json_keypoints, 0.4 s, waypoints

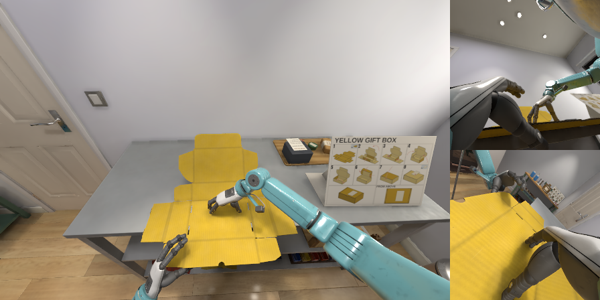R 448 -22 14, 3 3 -100, 4 100 3, 96, tips 15 -13 123, 21 106 124, 4 106 125. L 297 109 31, 56 -82 -12, -36 -11 -92, 96, tips 15 12 123, 21 -106 124, 4 -106 126. Base. Camera 127 -5 602, 77 -4 -63, -5 -100 0
{"right": {"points": [444.0, -26.3, 134.3, 445.6, -80.3, 12.5, 450.4, 35.6, 16.5], "thumb": [15.1, -12.8, 122.8], "index": [20.9, 105.8, 124.2], "middle": [4.1, 106.0, 125.1]}, "left": {"points": [229.8, 207.7, 45.6, 276.0, 102.9, -22.5, 318.2, 115.9, 84.7], "thumb": [15.2, 12.3, 123.0], "index": [20.9, -105.7, 123.8], "middle": [4.2, -106.4, 125.6]}, "base": [0.0, 0.0, 0.000]}

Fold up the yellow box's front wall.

{"right": {"points": [444.1, -24.5, 119.5, 443.7, -82.0, -0.7, 449.3, 33.8, -0.3], "thumb": [16.1, -9.9, 123.8], "index": [21.3, 105.8, 124.2], "middle": [2.1, 111.0, 125.1]}, "left": {"points": [271.3, 192.3, 117.7, 282.6, 101.7, 20.7, 350.1, 84.9, 113.5], "thumb": [15.2, 12.0, 123.1], "index": [21.1, -106.1, 124.4], "middle": [4.2, -106.6, 125.6]}, "base": [0.1, 0.0, 0.000]}
